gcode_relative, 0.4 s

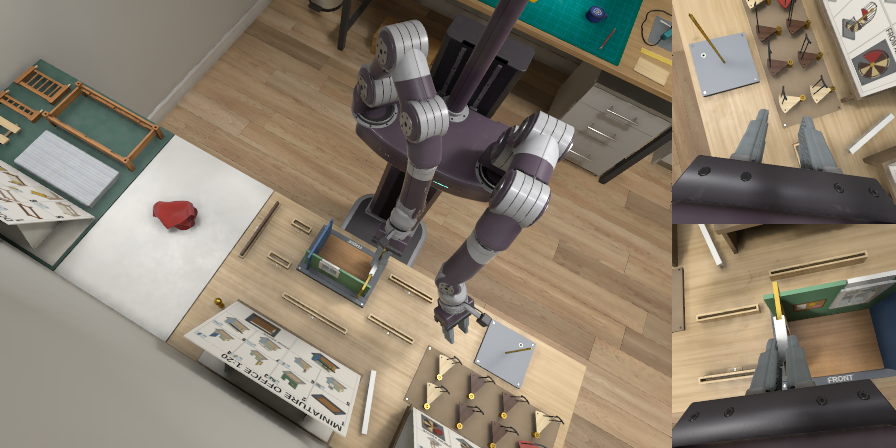R 366 29 157, 56 1 -83, 0 -100 0, 12. L 449 301 214, 25 49 -83, 89 -46 -1, 39. Base. Camera 785 0 1329, -37 -11 -92, -49 87 9

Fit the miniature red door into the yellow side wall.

T1 G91 G1 X-0.1 Y0.2 Z-7.0 A0.0 B0.0 C0.0 S0.0
